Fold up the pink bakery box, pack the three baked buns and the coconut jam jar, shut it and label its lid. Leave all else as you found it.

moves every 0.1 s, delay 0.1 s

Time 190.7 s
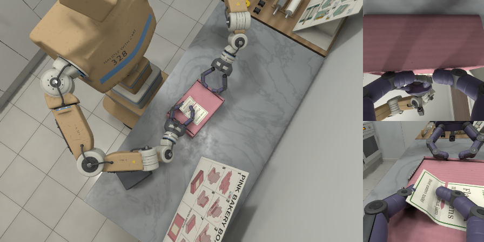C579 R506747314538523590591510459020t500488647i500524645e421712254 L532748332456557431583496444020t500519630i500482631e545693434

Ri500500501 Lt500499500
hold
Rt500495499i500500502
Rt500494500i500501502
Rt500489502i500503502
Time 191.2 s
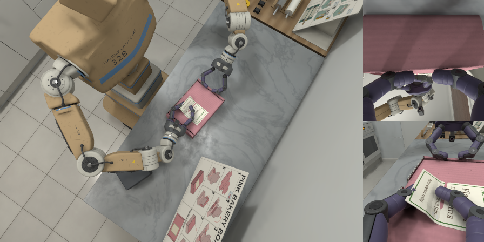C579 R506747314538523589591509459020t500487647i500523646e421712254 L532748332456557431583497444020t500518630i500482630e545693434

Rt500488503i500505502
Rt500488502i500508501 Lt500501500
Rt500488502i500510501
Rt500490501i500510500
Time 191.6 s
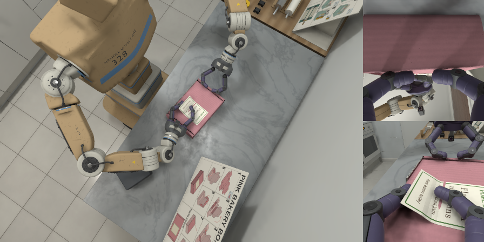C579 R506747313538523589591509459031t500476649i500523646e421712253 L532748332456557431583497444020t500518630i500482631e545693434

Rt500490500i500510500
Rt500491500i500509501 Lt500500501
Rt500492499i500508501
Rt500492499
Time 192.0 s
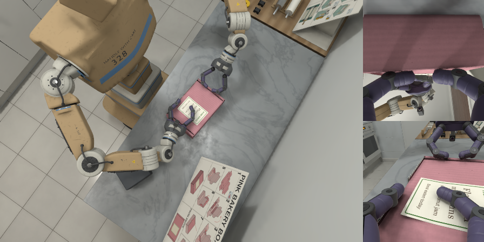C579 R506747314538524590591509459045t500464649i500526645e421712254 L532748332456557431583497444020t500519630i500482630e545693434

Rt500492499
Rt500491499
Rt500501495i500512494
R499500501t500508490i500506486
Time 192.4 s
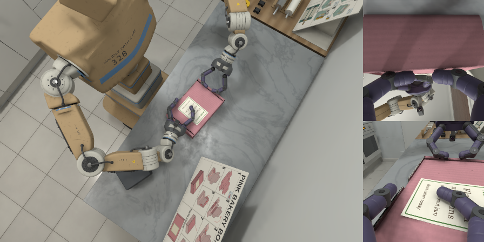C579 R506747314538524590591509459055t500454648i500525645e422712254 L532748332456557431583496444020t500519630i500482631e545693434

R499495500498501503500t500511488i500504487
R498490498493504504500t500512486i500498492e494486494 L499503502500500499500
R497488499487507506500t500509491i500493498e493478491 Li500499501
R496492500480510510500t500506495i500489499e496472492
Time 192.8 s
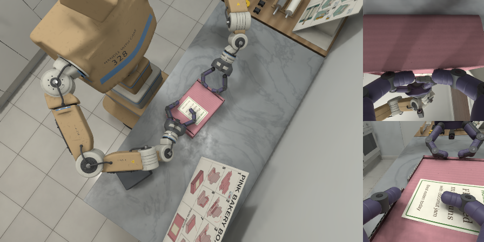C579 R506746314539529588590511457047t500466635i500529631e420710252 L532748332456557431583496444020t500518630i500482631e545693435

R497496500474512512500t500503499i500495500e503468495
R497498499471513513500t500505500i500495500e513466500
R497500499472513512500t500507500
R498500499476511510500e526487510
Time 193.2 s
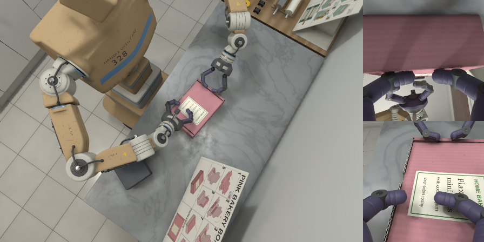C579 R505745313544561566580507440031t500473630i500521631e420698250 L532748332456558431583496444020t500519630i500482630e545693435

R499502500482508508500t500504500e533525518
R500505500486505506500t500503500e535546525
R499509500492503504500t500503500e525538522
R500511504496502502500t500500499i500496499e513519513
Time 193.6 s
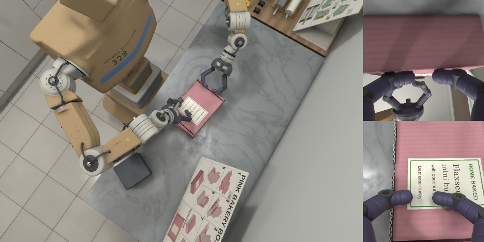C579 R505747311543581540571497430023t500479630i500518631e432704256 L532748332456557431583496444020t500519630i500482630e545693435

R506510511i500499500e514509512 Li500499502
R513506517t500501500e519505515
R517504522i500503501 Li500498502
R519503521 Lt500500499
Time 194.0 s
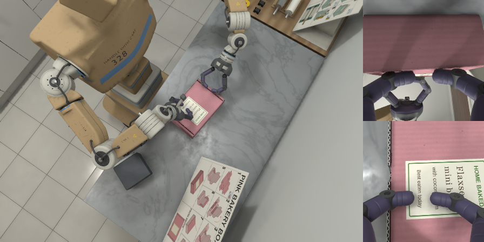C579 R507750314542583537570496429018t500481628i500515629e438709261 L532748332456558431583496444020t500519631i500482630e545693435

R516503509t500499503i500504502e512493508
R509503495i500504503e501488497
R496503483t500498504e488486486
R486503476e479490481
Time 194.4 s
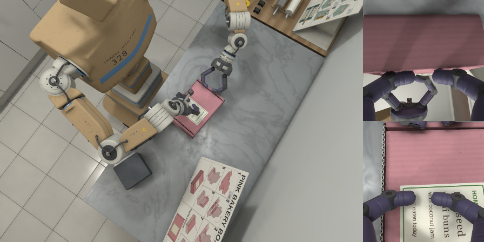C579 R514750318542583537570496429019t500482629i500517630e443705264 L532748332456557431583496444020t500519630i500482631e545693434

R485504473i500503502e477490481
R492504475e484490487
R505504478e495492495
R516504484t500498502
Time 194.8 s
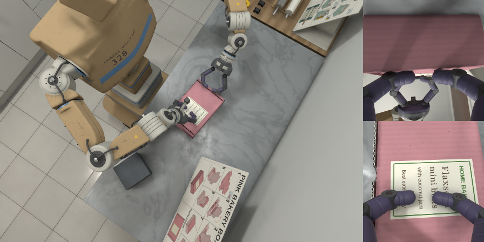C579 R510749309543583537570496429020t500482630i500519631e435700258 L532748332456557431583496444020t500519630i500482631e545693434

R522504498 Li500497502
R523504511
R523504518
R520504517 Li500497502
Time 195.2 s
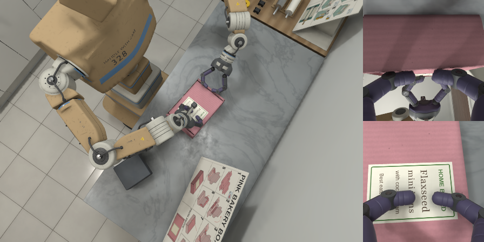C579 R518749306542583537570496429019t500482629i500518630e440697261 L532748332456558431583496444020t500519630i500482630e545693434

R514504505t500497503
R505504491i500503503
R493504480
R484505476t500499503i500502502
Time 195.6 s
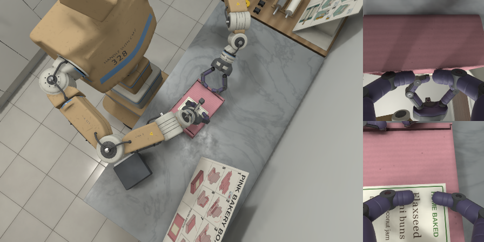C579 R524749309542583537570496429022t500480630i500518631e445696265 L532748332456557431583496444020t500519630i500482631e545693434

R481505478
R484505484
Ri500501501
R495506497t500498502
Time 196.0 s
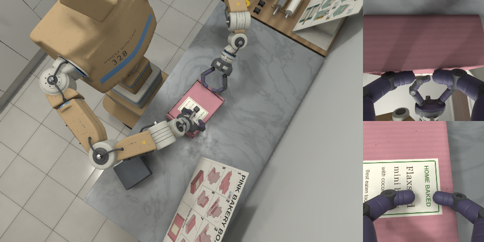C579 R518749301543583537570495429021t500482631i500519632e438697259 L532748332456557431583496444020t500519630i500482631e545693434

hold
hold
R496500498t500490502i500508500 L500497502t500507500i500489501
R494493497t500483501i500515499 L501490504t500513502i500481501
R487481493501500500500t500481501i500516499e488487492 L506477510500500500500i500481500
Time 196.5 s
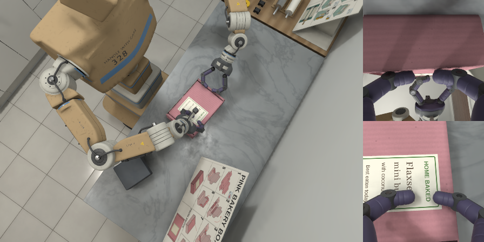C579 R518749300542583536570496428024t500480631i500520632e438697259 L532748333456558431583496444023t500520630i500480631e545693435

R477470489503501498500t500491499i500507499e477482484 L511466518501500500500t500506501i500493499
R465464482504501497500t500501498i500500499e461484479 L519459527503500499500i500502499
R457464478505501496500t500505499e454489477 L523459531504500499500t500500499
R453464474506501497500t500504499e449490480 L522465528503500499500
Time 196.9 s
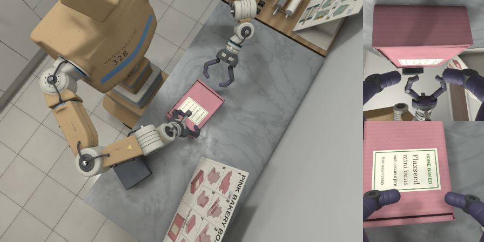C579 R509739295545581538569496427052t500465631i500533631e428691253 L537737339457559432583497445049t500531631i500466631e545685441

R454466475506501497500e447488484 L516474521502500500500t500500499i500502500
R462471479505501497500e454488491 L509485512
R472479486504500498500
R485487493
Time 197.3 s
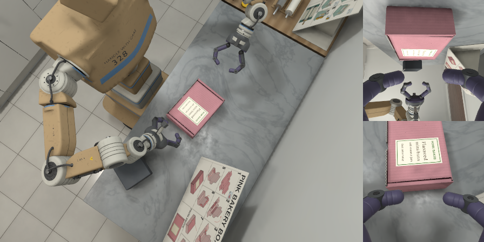C579 R492725285550576542567497425047t500468630i500531630e406687246 L545726348458561433584498445045t500531630i500469631e543678446

hold
hold
R500499501
hold
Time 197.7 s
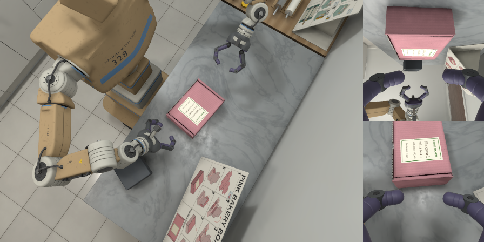C579 R488722283550574544567498426047t500468630i500531630e401686246 L545726348457561434583498445045t500531630i500469631e543678445

hold
hold
hold
hold
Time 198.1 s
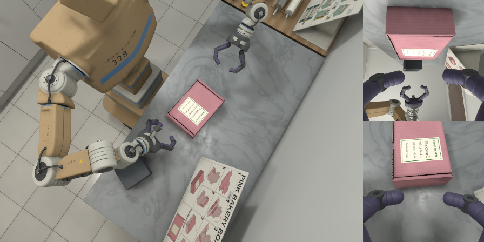C579 R488722283550574544567499426047t500468630i500531630e402686246 L545726348457561434583498445045t500531630i500469631e543678445

hold
hold
hold
hold
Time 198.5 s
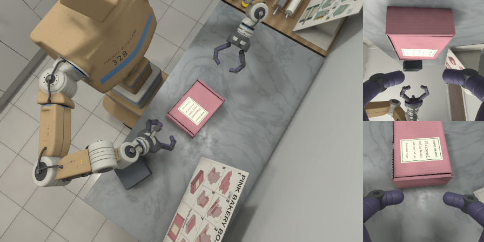C579 R488722283550574544567499426047t500468630i500531630e402686246 L545726348457561434583498445045t500531630i500469631e543678445

done
